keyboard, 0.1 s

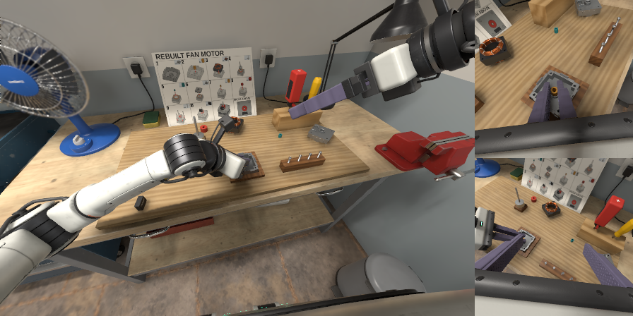R 181 177 349, -43 70 57, 80 0 60, 128. L 20 375 352, 44 68 59, 80 0 -59, 15. Base. Camera 1329, 0 72 69, 100 0 0

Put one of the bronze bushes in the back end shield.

L> f2 x15
